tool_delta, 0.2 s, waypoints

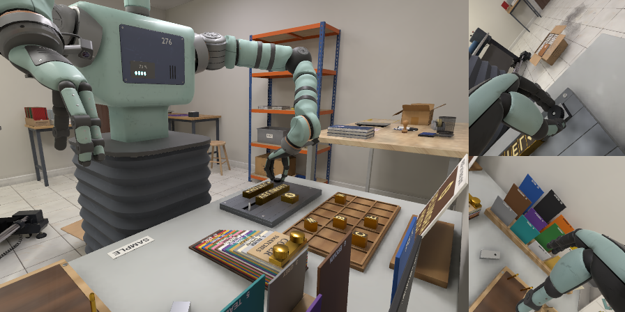R -182 56 297, 0 100 0, 76 0 -65, 81, tips 13 -10 103, 18 89 104, 3 90 105. L 141 266 845, 0 100 0, 76 0 -65, 22, tips 16 -21 104, 18 -56 106, 7 -56 105. Base. Camera 303, 0 22 98, 100 0 0

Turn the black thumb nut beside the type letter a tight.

R500500500t500500500i500500500m500500500 L501500500500500460510t499505499i500495499m500495500 B500500500
